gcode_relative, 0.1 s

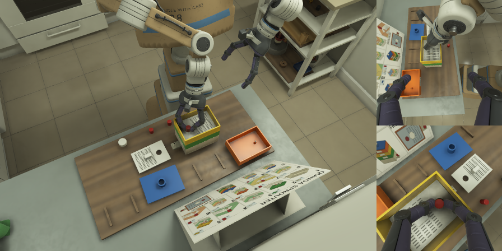R 495 -114 123, 37 -24 -90, -55 -84 0, 12, tips 0 -15 145, 0 14 145. L 428 64 297, 9 -53 -84, -99 -16 0, 112, tips 0 65 146, 0 -64 147. Base. Camera 960 -238 988, -47 13 -87, 27 96 -1

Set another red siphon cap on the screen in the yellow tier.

T1 G91 G1 X0.0 Y0.0 Z0.0 A0.0 B0.0 C0.0 S0.0
T1 M100 (thumb) 0.0 -4.6 1.5
T1 M100 (index) 0.0 6.1 2.0
T2 G91 G1 X0.0 Y0.0 Z0.0 A0.0 B0.0 C0.0 S111.9
